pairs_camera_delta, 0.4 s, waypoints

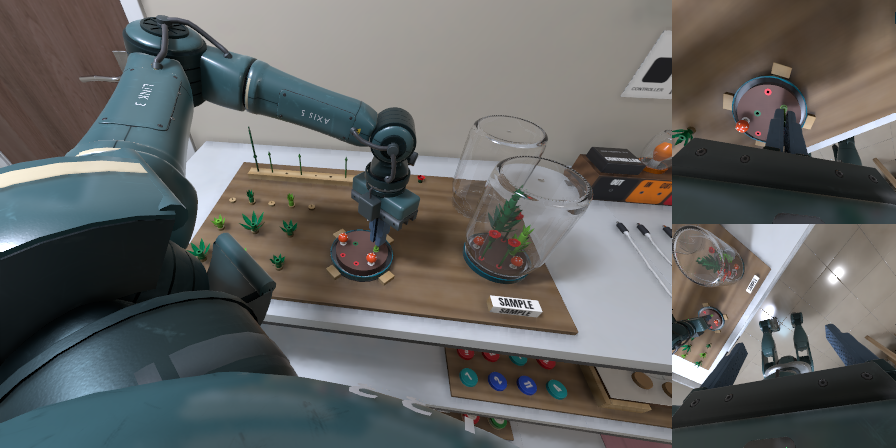R 334 -64 99, 0 72 70, 68 51 -52, 110. L 80 25 554, 0 72 70, 65 53 -55, 4. Base. Head 47 44. Camera 1296, 0 -72 -70

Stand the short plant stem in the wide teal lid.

R: position x=+0 y=+0 z=+0 | L: rotation rx=-0.4 ry=+0.5 rz=+0.6 grip=+12 | base forward=-1 left=+0 turn_left=+0.0
